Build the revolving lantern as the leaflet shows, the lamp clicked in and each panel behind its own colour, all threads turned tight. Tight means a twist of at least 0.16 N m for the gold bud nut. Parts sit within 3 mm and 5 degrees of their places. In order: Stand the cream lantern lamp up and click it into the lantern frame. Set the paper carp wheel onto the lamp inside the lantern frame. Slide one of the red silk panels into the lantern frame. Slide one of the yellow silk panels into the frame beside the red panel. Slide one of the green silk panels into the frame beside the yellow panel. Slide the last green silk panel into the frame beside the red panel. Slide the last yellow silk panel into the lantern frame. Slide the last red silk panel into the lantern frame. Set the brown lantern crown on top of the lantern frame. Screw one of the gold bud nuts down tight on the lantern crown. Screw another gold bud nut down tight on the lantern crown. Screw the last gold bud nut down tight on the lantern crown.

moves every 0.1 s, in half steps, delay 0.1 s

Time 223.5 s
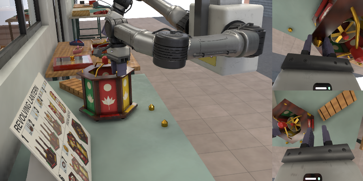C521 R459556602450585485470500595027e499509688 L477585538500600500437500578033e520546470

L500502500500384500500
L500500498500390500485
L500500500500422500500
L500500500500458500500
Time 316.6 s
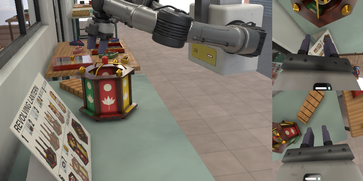C521 R460556640448585503506500600027e516531712 L459559530474597503582524448043e524531469

L583494406501470518500
L583496404499468518500
L583496404499468518500
L583496406497470518500
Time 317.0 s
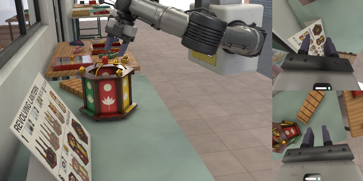C521 R460556640448585503506500600027e516531712 L477557510460592495587536468043e543532449

L573496416495474515500
L562496428496478511500e585506459
L544498449499486508500e566500474
L526498468e542506484
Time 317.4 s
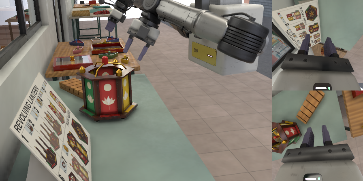C521 R460556640448585503506500600027e516531712 L493556492451586485587547484043e564534436

L511500486e515506495
hold
hold
L500500500
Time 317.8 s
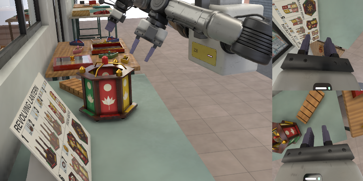C521 R460556640448585503506500600027e516531712 L496556488450585483587548486043e570535434

hold
hold
hold
hold
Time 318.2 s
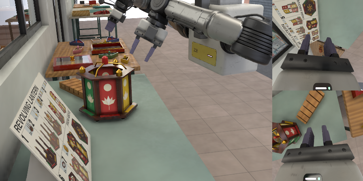C521 R460556640448585503506500600027e516531712 L496556488450585483587548486043e570535434

hold
hold
hold
hold
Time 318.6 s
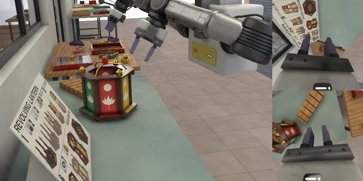C521 R460556640448585503506500600027e516531712 L496556488450585483587548486043e570535434

done
